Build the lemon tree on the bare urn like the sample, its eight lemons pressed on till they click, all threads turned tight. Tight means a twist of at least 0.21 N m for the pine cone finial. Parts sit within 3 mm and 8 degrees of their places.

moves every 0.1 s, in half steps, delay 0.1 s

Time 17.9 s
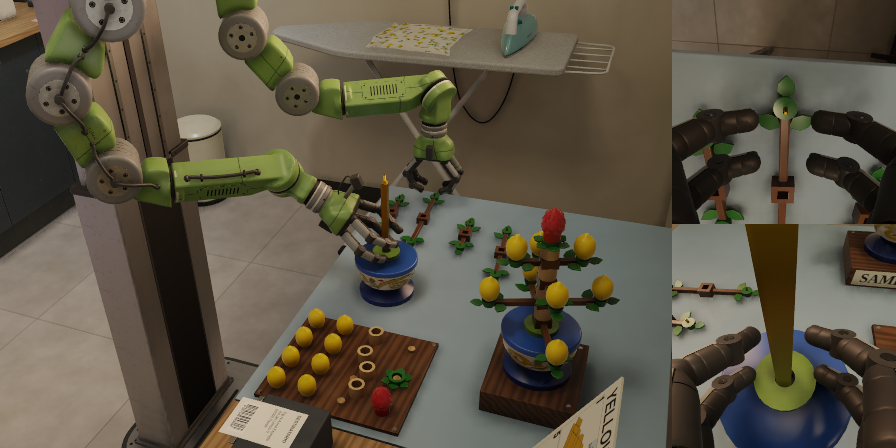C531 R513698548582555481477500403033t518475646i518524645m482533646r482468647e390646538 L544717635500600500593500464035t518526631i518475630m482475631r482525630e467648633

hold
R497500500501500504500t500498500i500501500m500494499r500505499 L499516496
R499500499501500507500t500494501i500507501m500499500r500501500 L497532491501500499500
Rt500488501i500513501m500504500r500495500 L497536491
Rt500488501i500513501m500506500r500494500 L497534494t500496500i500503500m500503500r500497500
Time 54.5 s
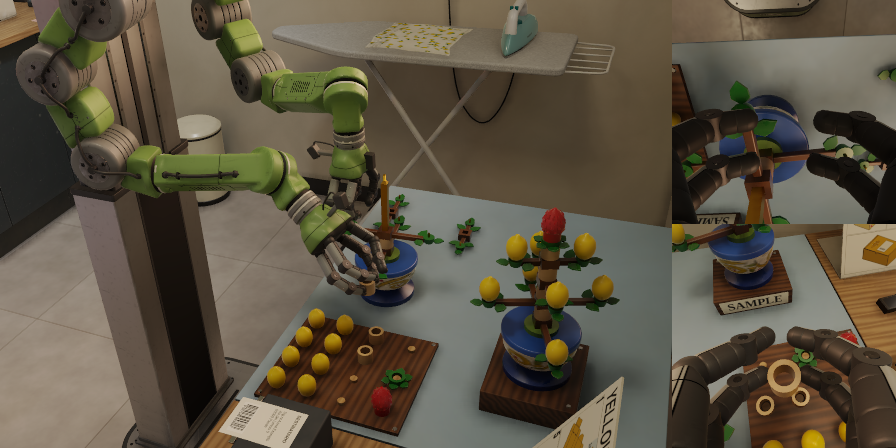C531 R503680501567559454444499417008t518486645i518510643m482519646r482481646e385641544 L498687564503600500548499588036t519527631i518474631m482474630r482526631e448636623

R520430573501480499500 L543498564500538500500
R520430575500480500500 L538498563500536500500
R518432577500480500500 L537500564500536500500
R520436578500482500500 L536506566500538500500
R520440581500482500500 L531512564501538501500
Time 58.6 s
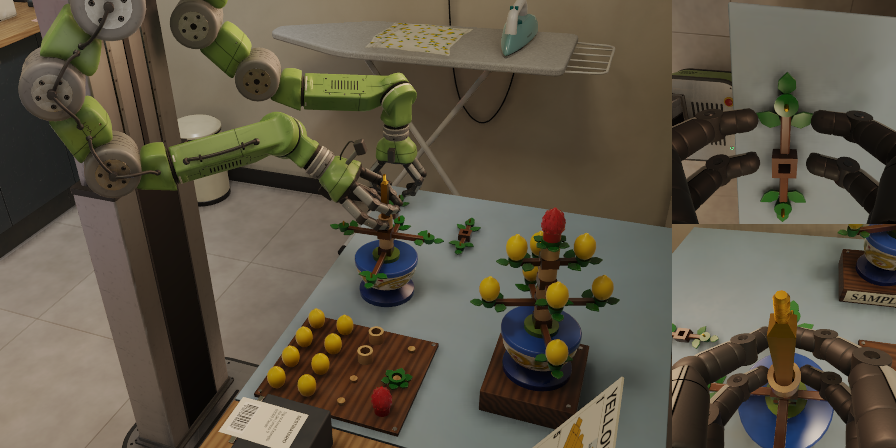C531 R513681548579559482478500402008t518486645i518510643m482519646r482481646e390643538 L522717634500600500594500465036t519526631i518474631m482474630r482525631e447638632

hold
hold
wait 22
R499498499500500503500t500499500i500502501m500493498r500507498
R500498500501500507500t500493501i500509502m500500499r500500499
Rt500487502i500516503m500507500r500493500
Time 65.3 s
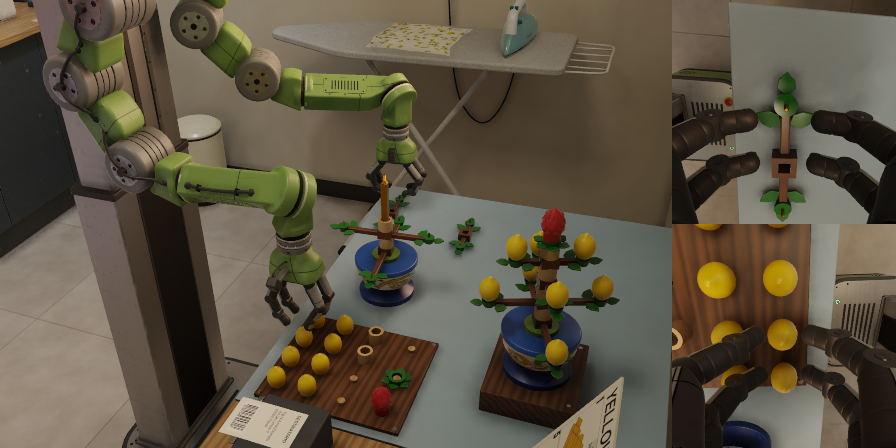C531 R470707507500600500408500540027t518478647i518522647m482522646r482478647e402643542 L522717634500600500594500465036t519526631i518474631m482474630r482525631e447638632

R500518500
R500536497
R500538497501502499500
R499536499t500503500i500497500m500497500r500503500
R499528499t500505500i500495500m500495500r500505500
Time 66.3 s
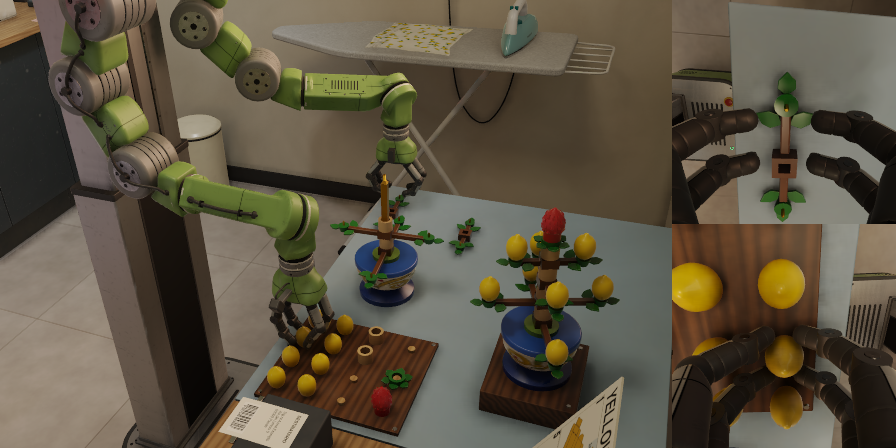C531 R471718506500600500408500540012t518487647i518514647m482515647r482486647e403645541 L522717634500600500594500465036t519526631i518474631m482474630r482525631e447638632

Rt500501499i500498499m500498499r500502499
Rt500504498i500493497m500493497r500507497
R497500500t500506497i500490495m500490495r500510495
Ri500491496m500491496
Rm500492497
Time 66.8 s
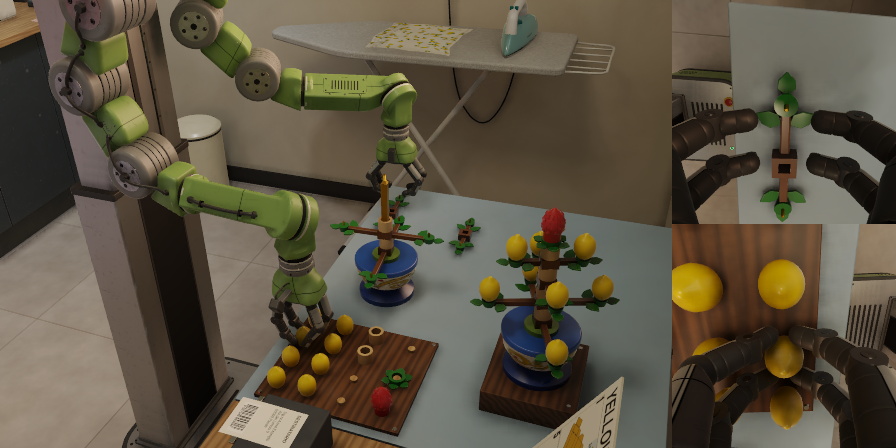C531 R471718506500600500408500540007t519489646i518511646m482512646r482488646e402645541 L522717634500600500594500465036t519526631i518474631m482474630r482525631e447638632

hold
Rr500508497
hold
R499496501
R499484501
R499470501500498500500
R504458504500492500500
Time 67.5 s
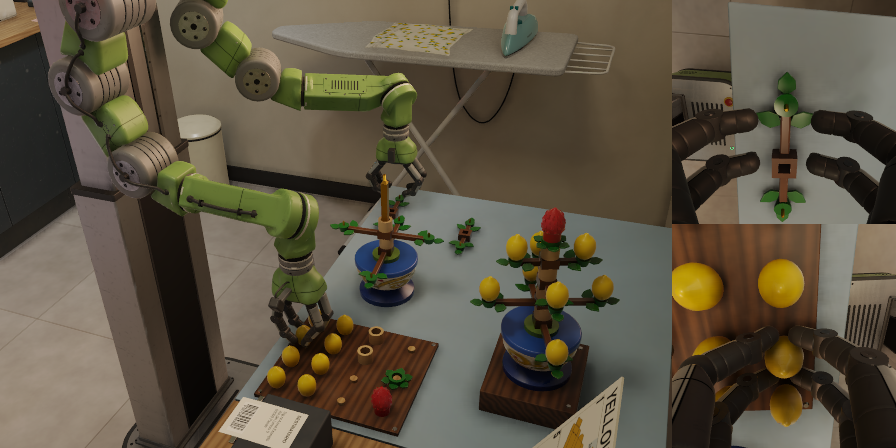C531 R471717506501600500408500540006t519489646i518511646m482512646r482488646e402645541 L522717634500600500594500465036t519526631i518474631m482474630r482525631e447638632

R515448510500486500500
R529448519500476500500
R542456526500468500500
R546460528500462500500
R546458528500462500500
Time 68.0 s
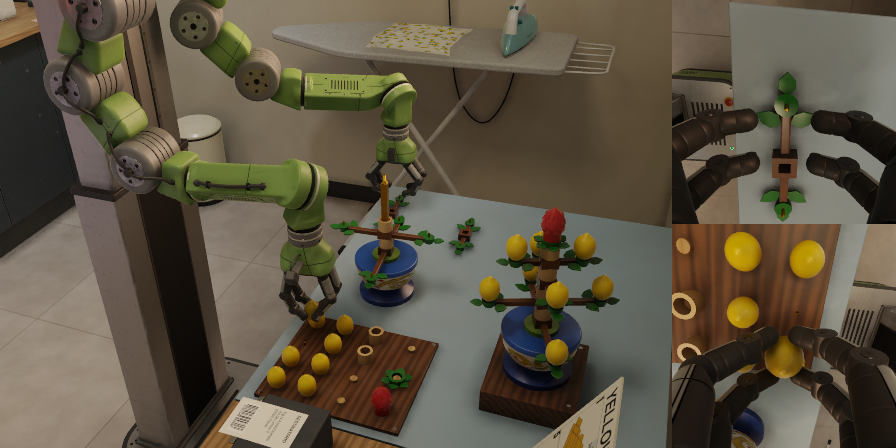C531 R477704510501600500403501524006t519489646i518511646m482512646r482488646e405642540 L522717634500600500594500465036t519526631i518474631m482474630r482525631e447638632

R545458529500462500500
R546458528500462500500
R546458528500462500500
R545460529501462499500
R546462531503464500500
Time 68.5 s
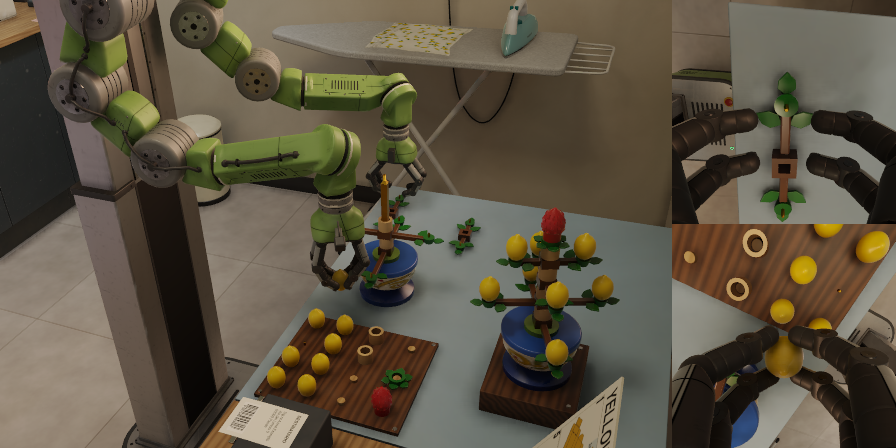C531 R490693518500600499401500487006t519489646i518511646m482512646r482488646e416638538 L522717634500600500594500465036t519526631i518474631m482474630r482525631e447638632

R548462529500464500500
R549464528500462500500
R549466531501462499500
R550468532501462499500
R550470532501462499500
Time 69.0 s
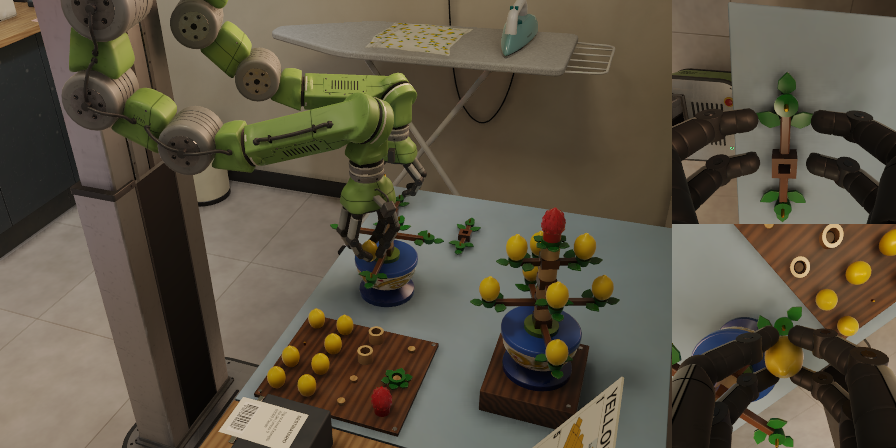C531 R504684526500600500412500453006t519489646i518511646m482512646r482488646e428632537 L522717634500600500594500465036t519526631i518474631m482474630r482525631e446638632

R552470531501462499500
R552472531500462500500
R552474531499464499500
R553474532500464497500
R550474532501462499500
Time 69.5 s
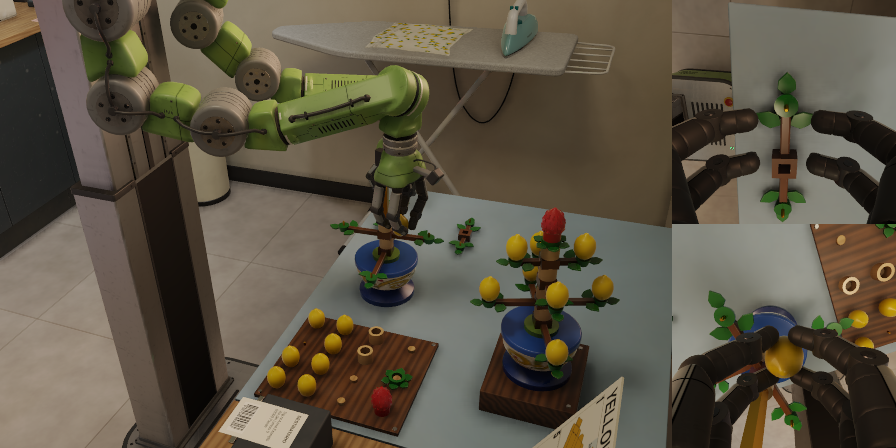C531 R520676535500600500436500423006t519489646i518511646m482512646r482488646e445623539 L522717634500600500594500465036t519526631i518474631m482474630r482525631e446638632

R548478529501464499500
R539492523501470499500
R528504517500480497500
R513506510500490497500
hold
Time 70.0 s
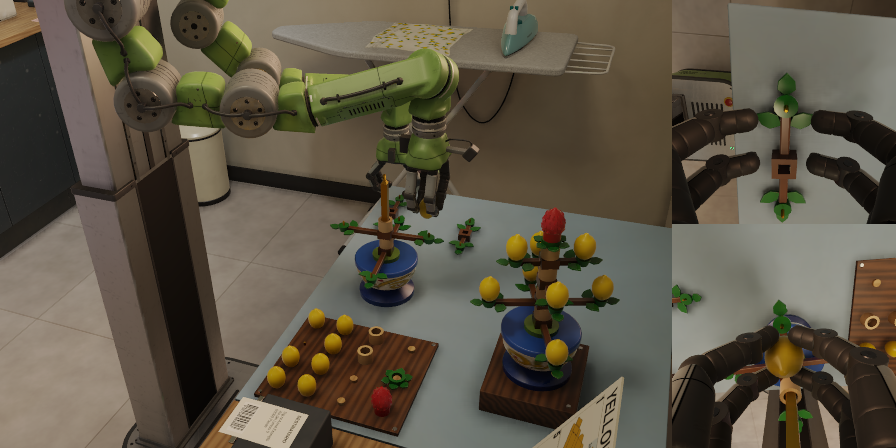C531 R531673542500600500458500409006t519489646i518511646m482512646r482488646e454618541 L522717634500600500594500465036t519526631i518474631m482474630r482525631e446638632

R496498499
hold
hold
hold
R499500499
R497500497
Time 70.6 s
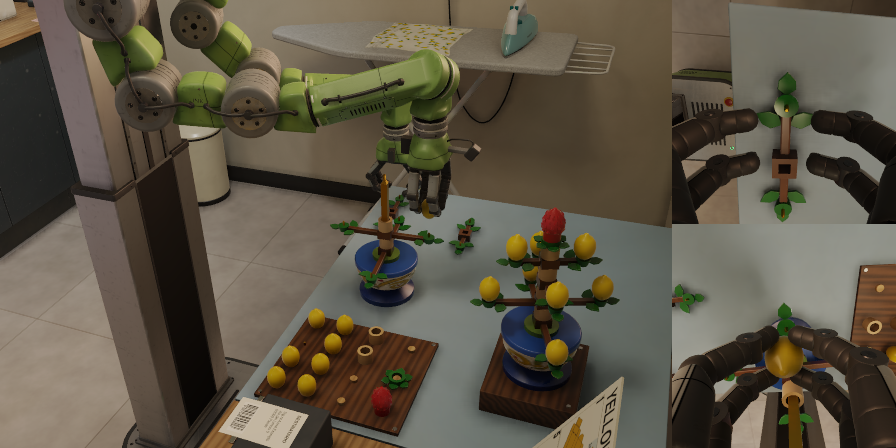C531 R531674542500600501459501409006t519489646i518511646m482512646r482488646e454619541 L522717634500600500594500465036t519526631i518474631m482474630r482525631e446638632

hold
hold
hold
R496518499
R496536499i500493498
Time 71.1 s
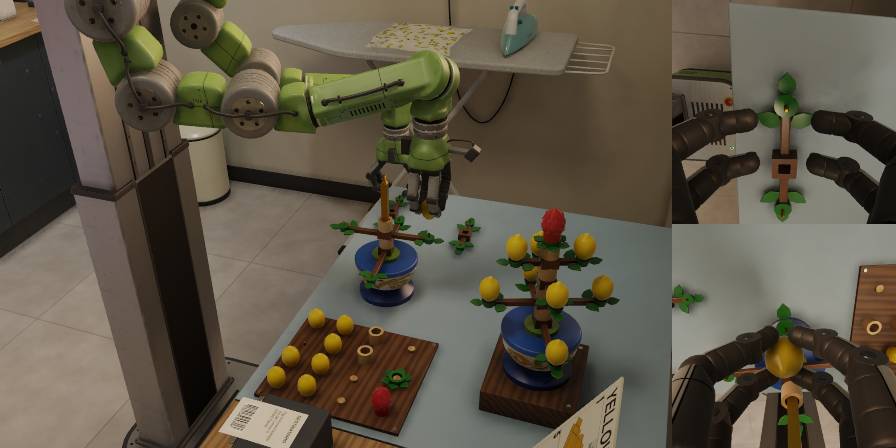C531 R531674542501600501459501409006t519489646i518511646m482512646r482488646e454619541 L522717634500600500594500465036t519526631i518474631m482474630r482525631e446638632

R496536499
R497526497500500500500
R499520499
R497516500
R497514500
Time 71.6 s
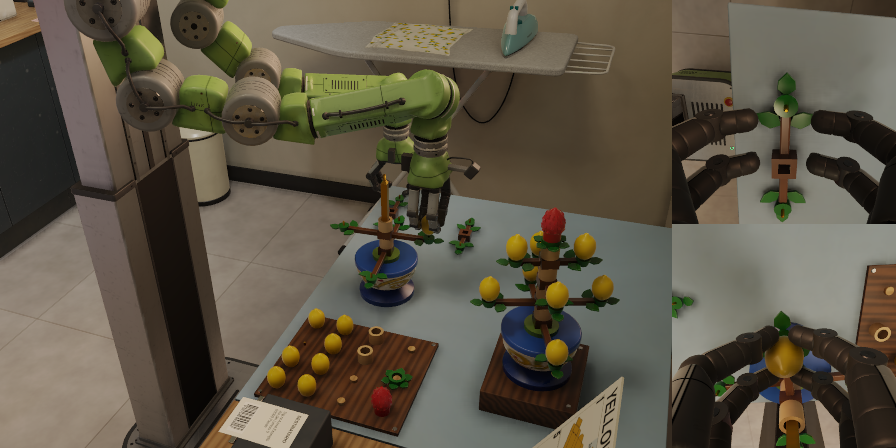C531 R531683541500600500459500409006t519489646i518512646m482512646r482489646e454622541 L522717634500600500594500465036t519526631i518474631m482474630r482525631e446638632

R497514500
R497514500
R496514499
R496516499
R496518499
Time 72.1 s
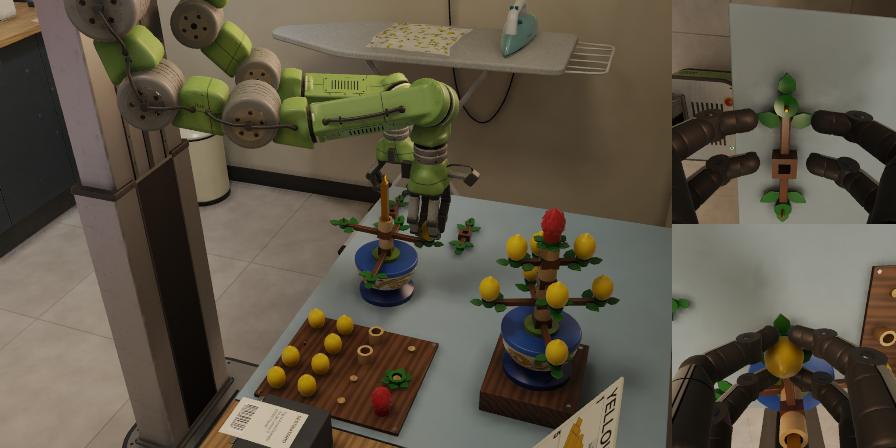C531 R531686541500600501459501409006t519489646i518511646m482511645r482489646e454623541 L522717634500600500594500465036t519526631i518474631m482474630r482525631e446638632

Rt499506497i501493497m501494498r501508497
hold
R494498497
R493486498
R493480498
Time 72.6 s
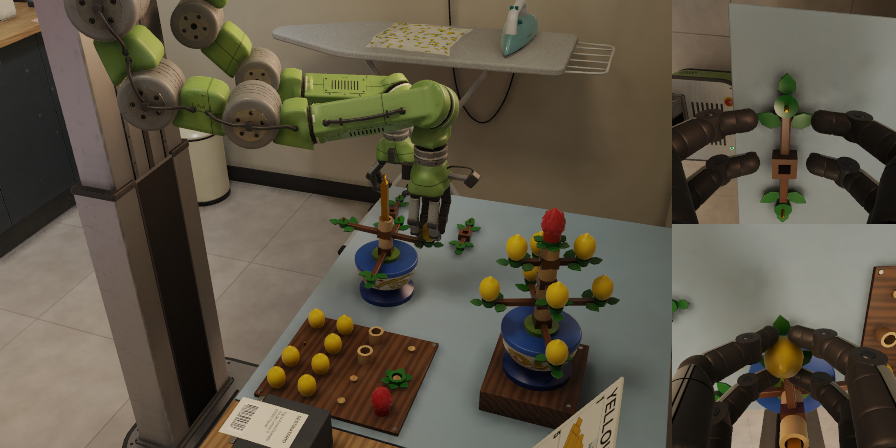C531 R531686541500600501459501409006t519489646i518511646m482511645r482489645e454624541 L522717634500600500594500465036t519526631i518474631m482474630r482525631e446638632

R496476499
R497482500
R497490500i501492497m501494498r501507497
hold
hold
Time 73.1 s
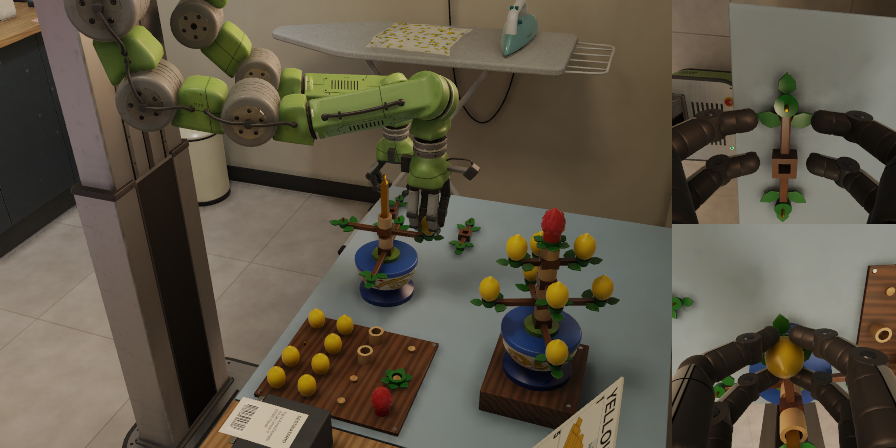C531 R531683541500600500459501409006t519490645i518512646m482511646r482489646e454622541 L522717634500600500594500465036t519526631i518474631m482474630r482525631e446638632

R497506500
R499510501t500504499i501493498m501495498r501505498
Rt500501499i500498499m500498499r500502499
R497500500t500499500i500501500m500501500r500499500
Rt500499500i500501500r500499500
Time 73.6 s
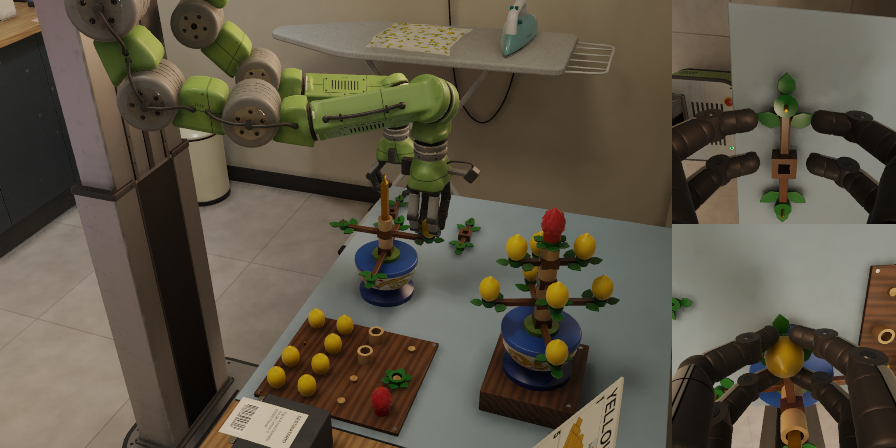C531 R531684542500600500459501409007t519489645i518512646m482512646r482489646e454623541 L522717634500600500594500465036t519526631i518474631m482474630r482525631e446638632

Rt500498500i500502500m500502500r500498500
Rt500497500i500503500m500503500r500498500
Rt499494500i500507500m500506500r500494500
Rt499491501i500511500m500511500r500490500
Rt500492501i500508500m500508500
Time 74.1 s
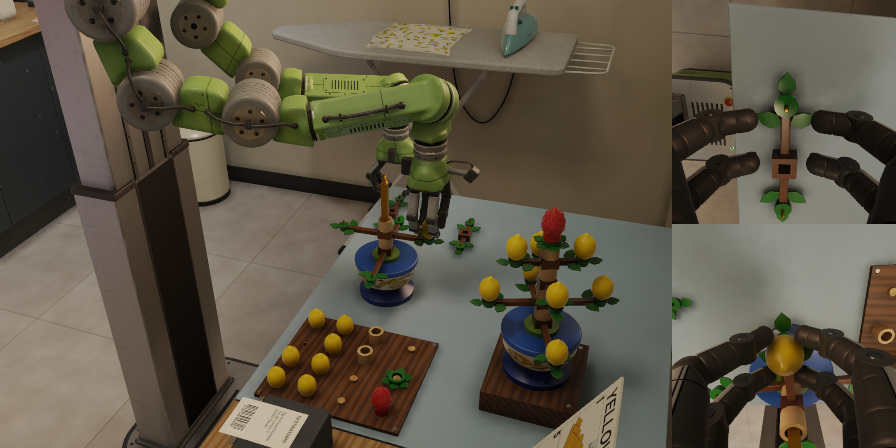C531 R531684542500600500459501409018t519484646i518518646m482517646r482484646e454623541 L522717634500600500594500465036t519526631i518474631m482474630r482525631e446638632

hold
R497494500i500501500
R497470500t500499500
R493446496t500501500i500498500m500499500r500501500
R476440481500506500500t500503499i500496499m500496499r500504499
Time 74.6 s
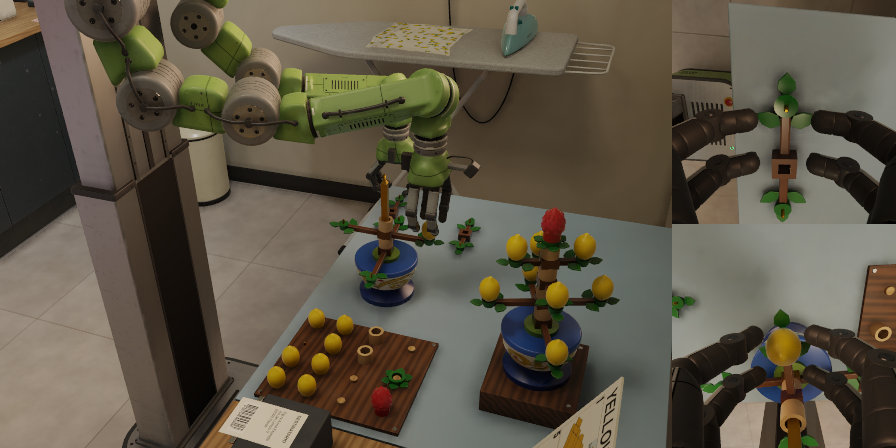C531 R531680542500600501459501409031t519477646i518524646m482524646r482477646e454622541 L522717634500600500594500465036t519526631i518474631m482474630r482525631e446638632

R454450464499512501500t500501500i500499500m500499500r500501500
R436472448499516501500t500502500i500497500m500497500r500503500e449496482 Le503502500
R425496439500518503500t500499501i500501501m500501501r500499501
R419514439500520503500
R419524445499520501500
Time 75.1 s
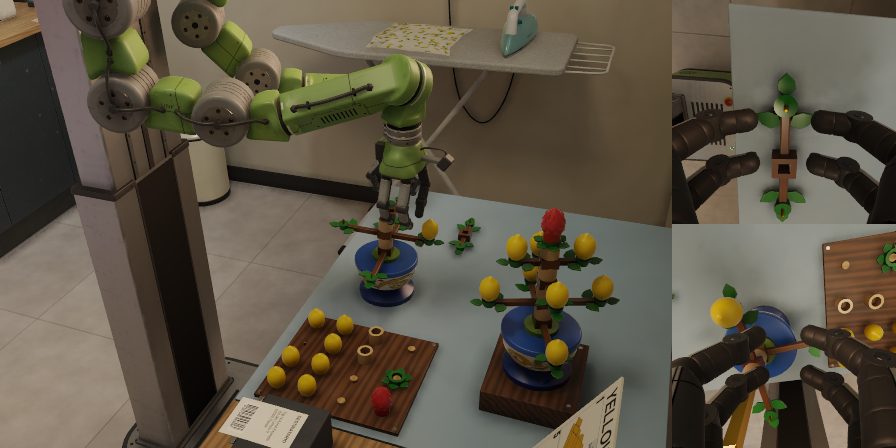C531 R517672530500600500448500414026t519479647i518521646m482521646r482479646e443621538 L522717634500600500594500465036t519526631i518474631m482474630r482525631e446638632

R419536456499522501500
R419550467500522503500 Le503494500
R421560479500520503500
R424564490499520501500
R425568494500520500500
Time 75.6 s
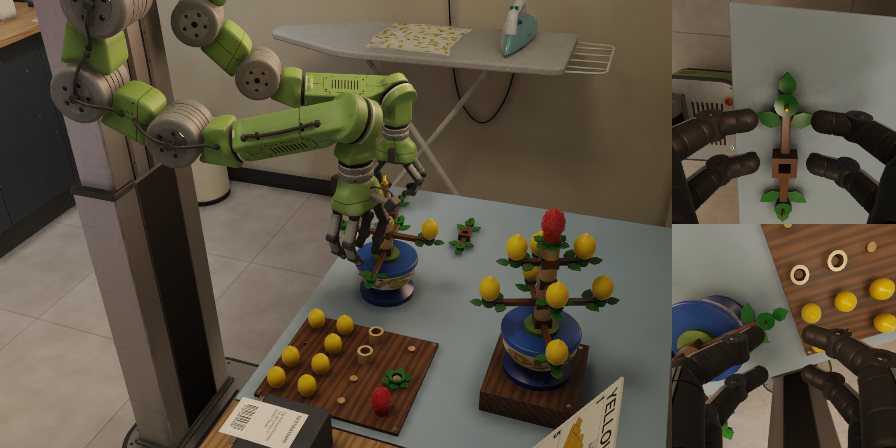C531 R496684521500600500433500426028t519478647i518522647m482522647r482478647e423629537 L522717634500600500594500465036t519526631i518474631m482474630r482525631e447638632

R429570496500520500500
R432570496500520500500
R438564496500518500500
R456554498500512500500
R475542500
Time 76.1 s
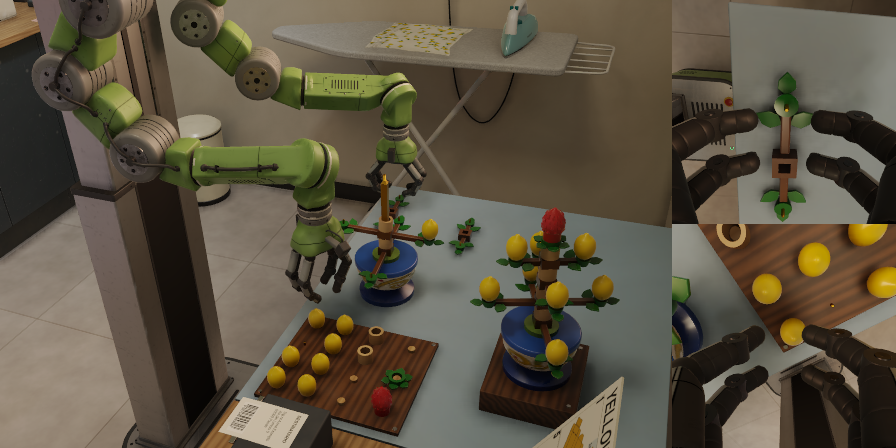C531 R478703520500600500421500439028t519478647i518522647m482522647r482478647e405637540 L522717634500600500594500465036t519526631i518474631m482474630r482525631e447638632

R489522500
hold
R497500500
hold
R497502500
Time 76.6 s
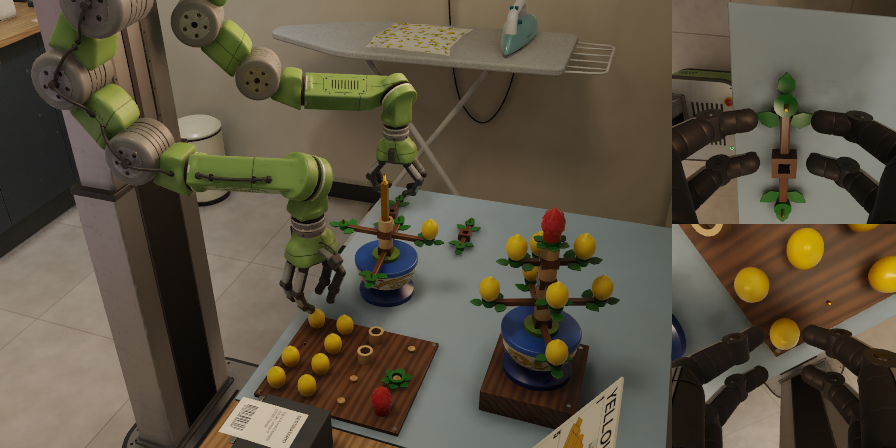C531 R476707520500600500420500440028t519478647i518522647m482522647r482478647e402639541 L522717634500600500594500465036t519526631i518474631m482474630r482525631e447638632

R499516499500502500500
R499532499
R499538499
R499536499499500499500t500504500i500497500m500497500r500503500
R499528499t500506500i500495500m500495500r500505500
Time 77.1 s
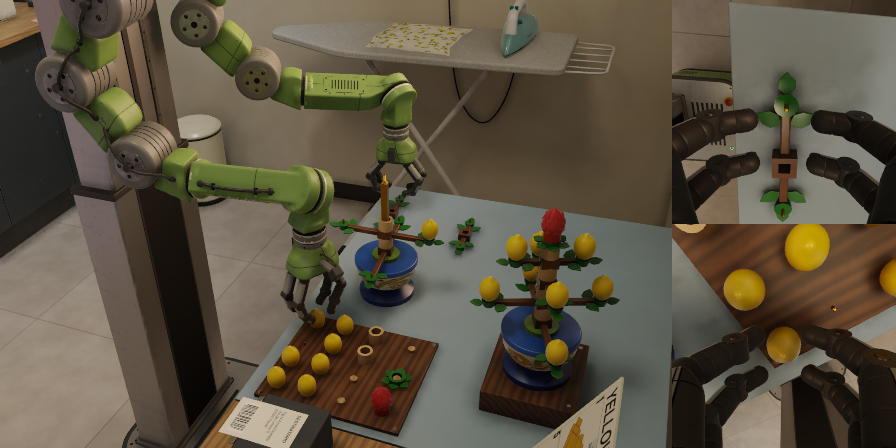C531 R476714519499600500419500441028t519478647i518522647m482522647r482478647e403640541 L522717634500600500594500465036t519526631i518474631m482474630r482525631e447638632

R499520501t500506500i500495500m500495500
R499510501500500500500t500506500i500495500m500495500r500505500
R497502500t500506500i500495500m500495500r500505500
Rt500505500i500495500m500495500r500505500
Ri500494500m500495500r500505500
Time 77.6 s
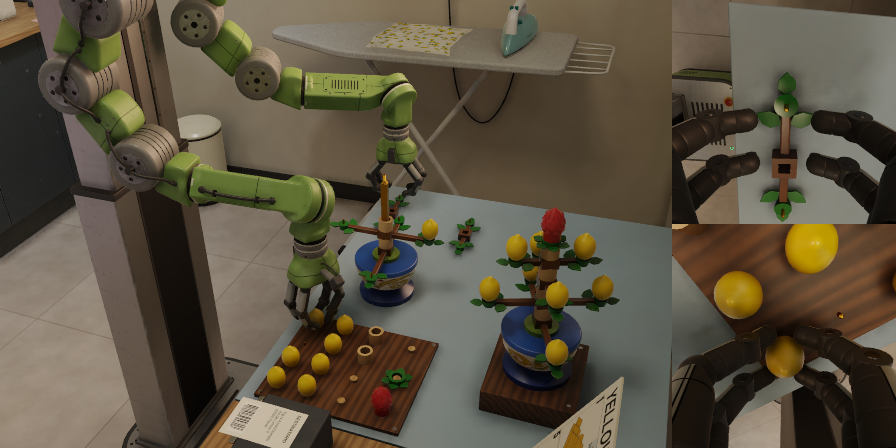C531 R476718519500600500420500441011t519488647i518515647m482515647r482486647e404641541 L522717634500600500594500465036t519526631i518474631m482474630r482525631e447638632

Rt500502499i500497499m500497499r500502499
Rt500506497i500493497m500492497r500507497
Rt500508496i500491495m500490495r500510495
Ri500492496
Ri500492497m500491496r500509497
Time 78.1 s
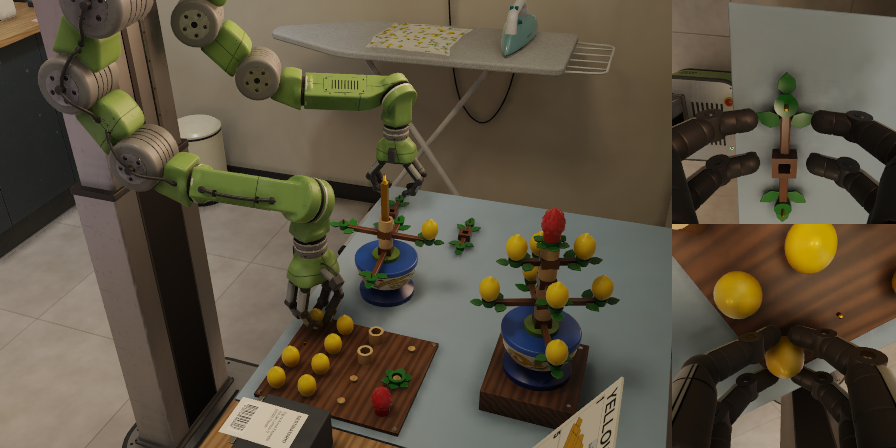C531 R476718519500600500420500441004t519491646i518511646m482512646r482489645e404641541 L522717634500600500594500465036t519526631i518474631m482474630r482525631e447638632

Rt499506498m500492497
hold
hold
R497486500
R499470501
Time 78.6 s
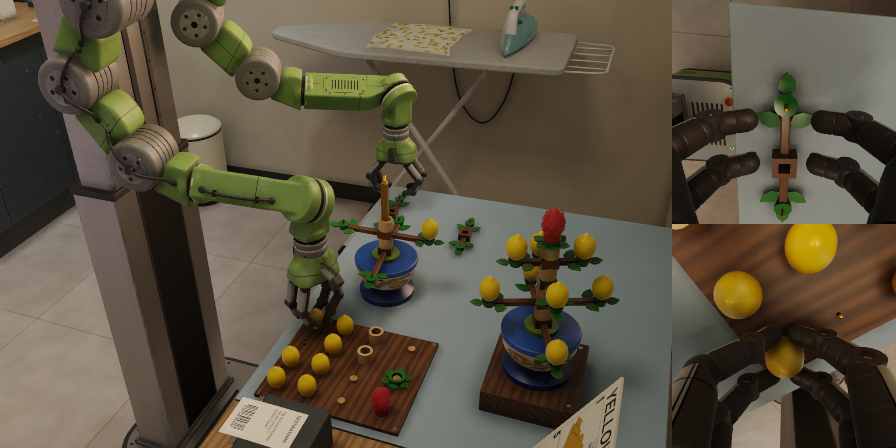C531 R476718519500600500420500441004t519491646i518511646m482512646r482489646e404641541 L522717634500600500594500465036t519526631i518474631m482474630r482525631e447638632

R504456501500506500500
R511448503500512500500
R521450505500522500500
R528458506500532500500
R532460508500538500500
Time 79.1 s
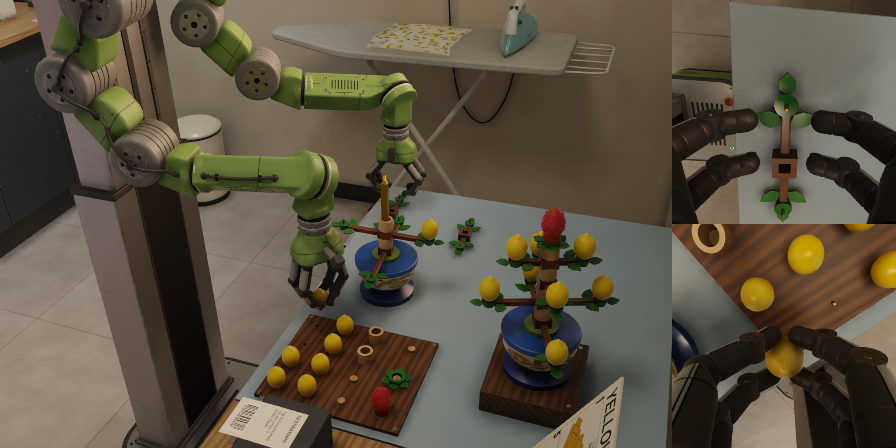C531 R480706520500600500413500451004t519491646i518511646m482512646r482489646e405639541 L522717634500600500594500465036t519526631i518474631m482474630r482525631e447638632

R534460506500538500500
R534460506501536501500
R534460506501536501500
R532458508500538500500
R532458508500538500500
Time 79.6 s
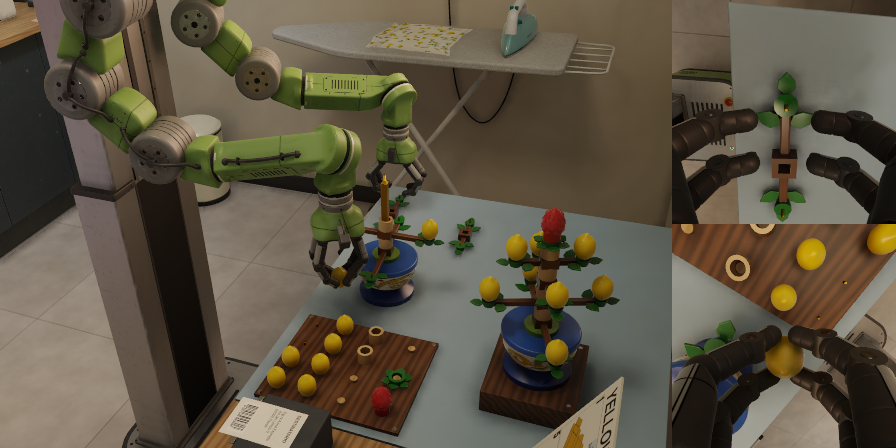C531 R489695522499600500401499485004t519491646i518511646m482512646r482489646e414637539 L522717634500600500594500465036t519526631i518474631m482474630r482525631e447638632

R534460506500536500500
R534460506500536500500
R531462506500536500500
R530466505500536500500
R527478505500530500500
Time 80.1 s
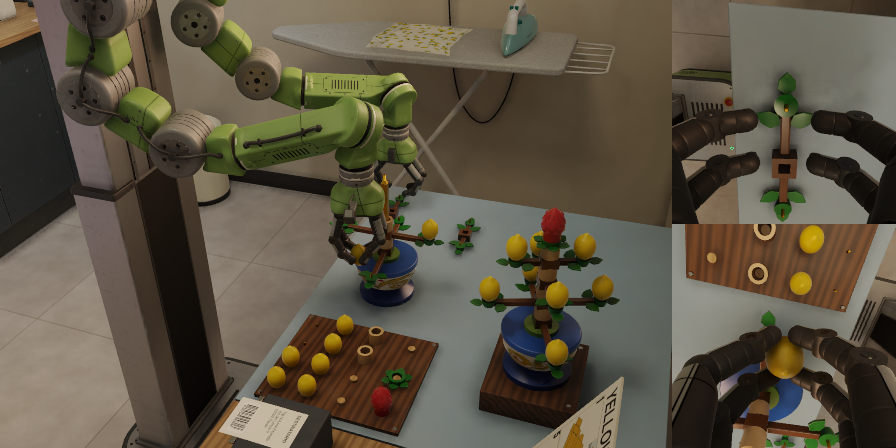C531 R499685523499600500402499519004t519491646i518511646m482512646r482489646e423634537 L522717634500600500594500465036t519526631i518474631m482474630r482525631e447638632

R521492505500522500500
R508500503500512500500
hold
R497498500
hold
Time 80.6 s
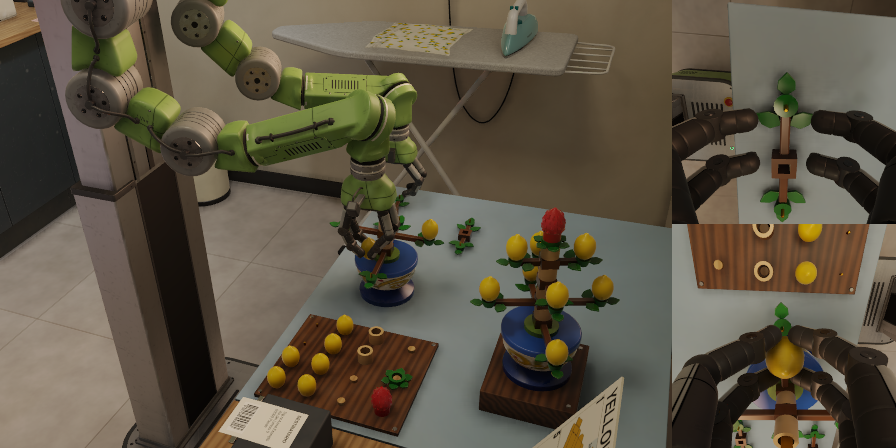C531 R503683524499600500406499533004t519491646i518511646m482512646r482489646e428633537 L522717634500600500594500465036t519526631i518474631m482474630r482525631e447638632

R499502499
R499518499
R500534497
R501536499
R500528500
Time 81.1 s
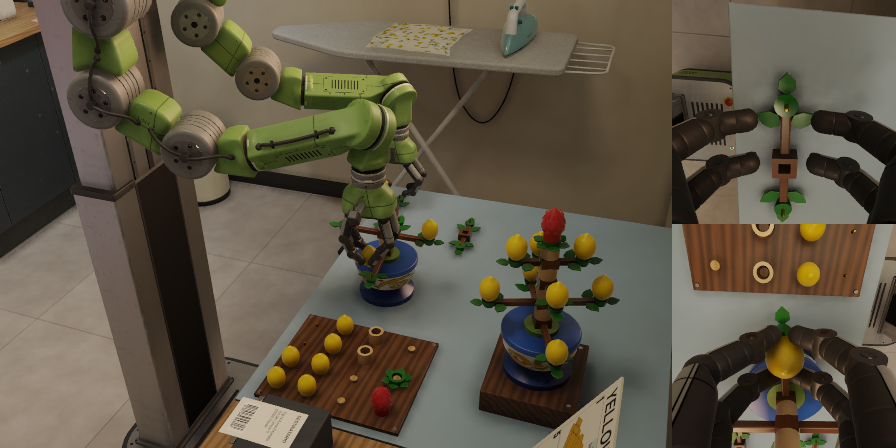C531 R503688524499600500406499533004t519491646i518511646m482512646r482489646e428635537 L522717634500600500594500465036t519526631i518474631m482474630r482525631e447638632

R497522500
R497518500
R497516500
R497516500
R497516500
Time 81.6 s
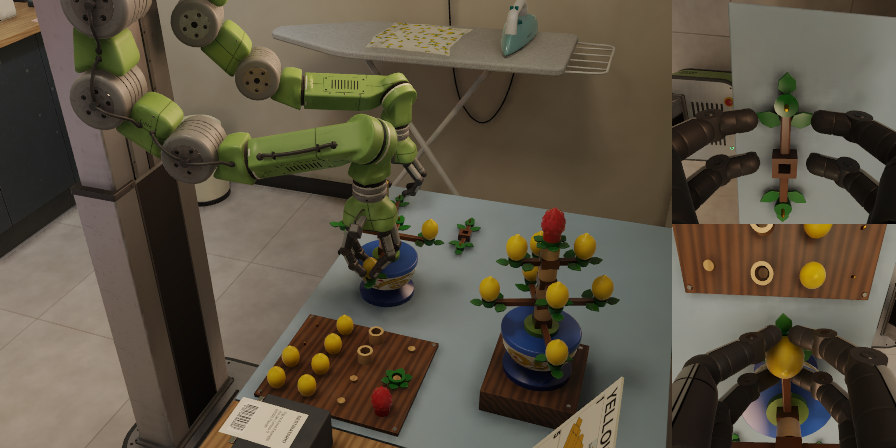C531 R503694524499600500406499533004t519491646i518511646m482512646r482489646e428637537 L522717634500600500594500465036t519526631i518474631m482474630r482525631e447638632

R499516499
R497518500
R497520500
R496518501500500500500
Ri501492497m501493498r501505498 L500500500
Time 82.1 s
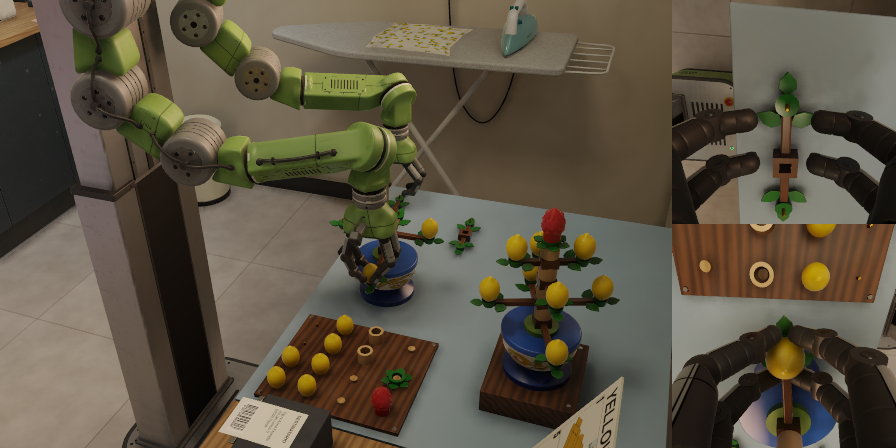C531 R503697523500600500406500533004t519492646i518511646m482511645r482491645e428638537 L522717634500600500594500465036t519526631i518474631m482474630r482525631e447638632

R499504501
R499496501
R497488503
R499484501
R499480501
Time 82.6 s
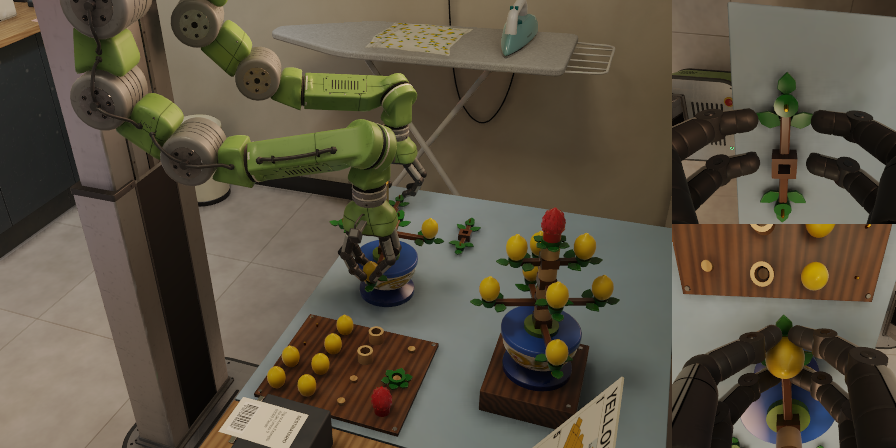C531 R503695523500600500406499533004t519491646i518511646m482511645r482490645e427638537 L522717634500600500594500465036t519526631i518474631m482474630r482525631e447638632

R496480501
R497486500
R497494500
hold
hold
R499504499
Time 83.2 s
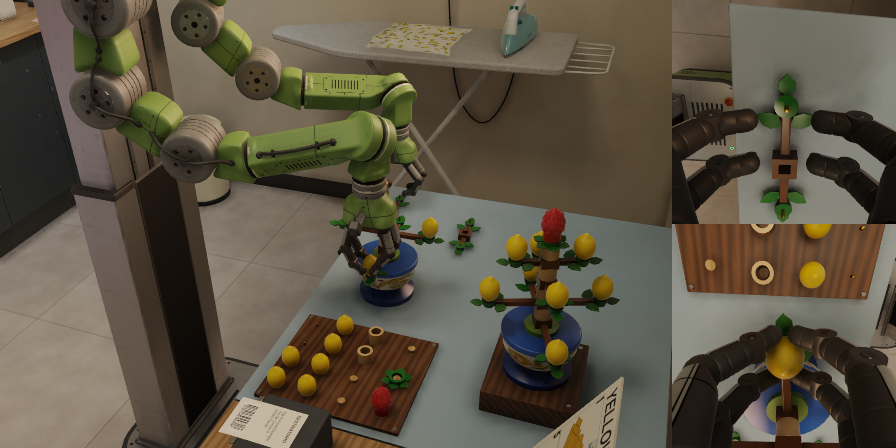C531 R503692524499600500405499533003t519491646i518511646m482511646r482489646e428637537 L522717634500600500594500465036t519526631i518474631m482474630r482525631e447638632

R497508500t499504498i501494498m501494498r501505498
R496506499t500501499i500498499m500498499r500502499
Rt500499500i500501500m500501500r500499500
Rt500499500i500501500m500502500r500499500
Rt500498500i500502500m500502500r500498500
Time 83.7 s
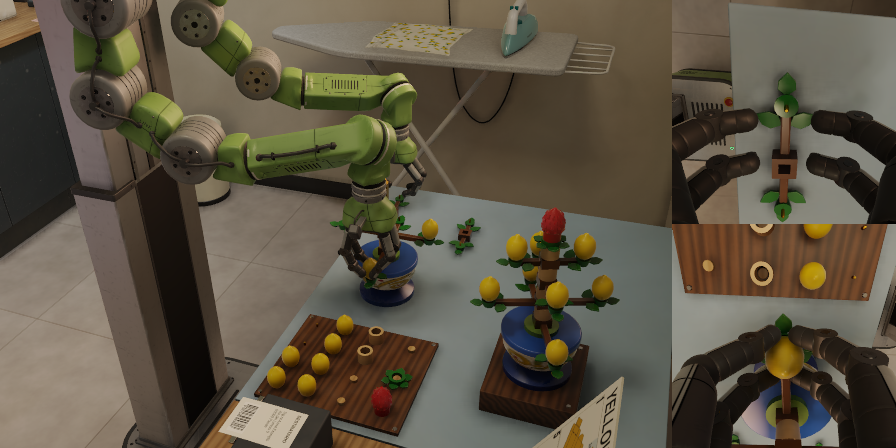C531 R503694524499600500406499533006t519490646i518512646m482512646r482488646e427637537 L522717634500600500594500465036t519526631i518474631m482474630r482525631e447638632

Rt500498500i500503500m500503500r500497500
Rt499492500i500507500m500506500r500493500
Rt499486500i500513500m500512500r500487500
Rt499485500i500509500m500508500r500486500
Rt500494500i500505500r500493500
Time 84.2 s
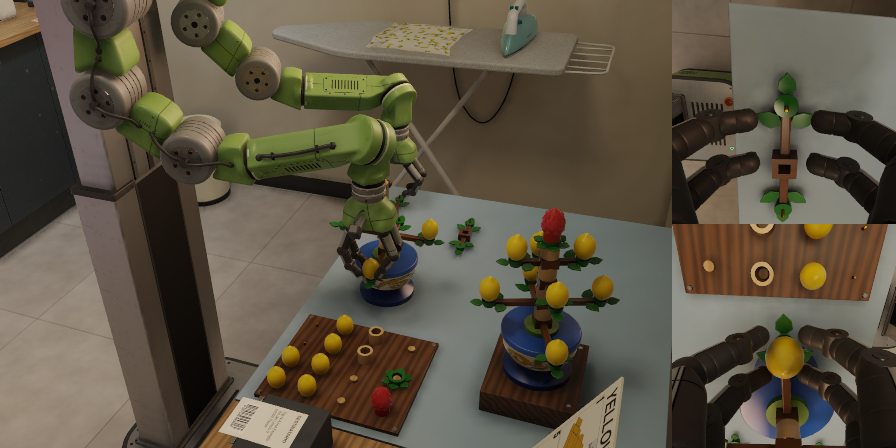C531 R503694523499600500406499533027t519479646i518521646m482521646r482479646e427637537 L522717634500600500594500465036t519526631i518474631m482474630r482525631e447638632

R499494501i500501501r500499501
R497468500t500502501
R494444500500502500500i500499500m500499500
R487448493500510500500t500501500i500497500m500498500r500503500
R480466485500520500500t500505498i500491498m500491498r500509498
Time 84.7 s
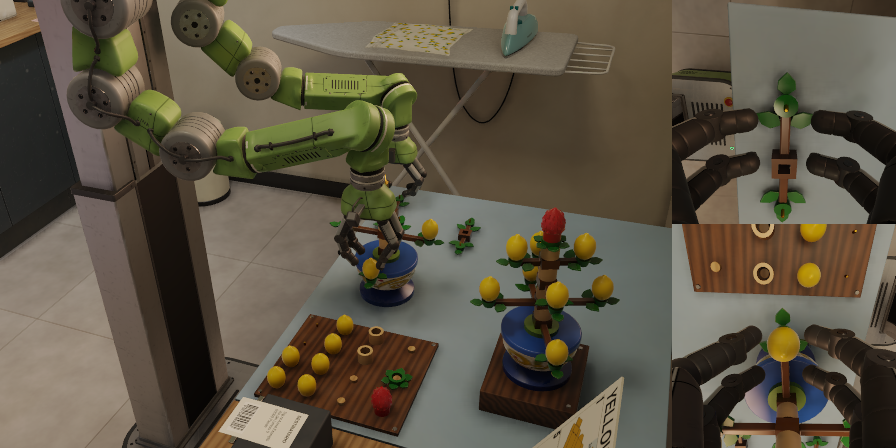C531 R502686523500600500406500534032t519476647i518524646m482523646r482476647e427635537 L522717634500600500594500465036t519526631i518474631m482474630r482525631e447638632

R475488483500528500500t500502499i500499500m500499500r500503499
R474502478500534500500t500505499i500495499m500495499r500506498
R471512478499536501500t500499501i500503501m500504501r500497501
R471516478499536501500
R469518477500536500500
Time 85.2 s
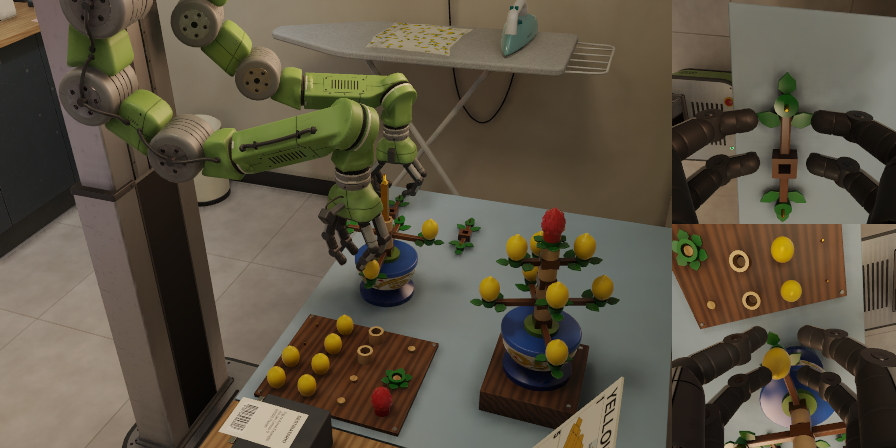C531 R495685517500600500422500562025t519479646i518520646m482520646r482480646e422636536 L522717634500600500594500465036t519526631i518474631m482474630r482525631e447638632

R469518477500536500500
R468518478500536500500
R469518480500536500500
R471516478499536499500
R469516477499536499500
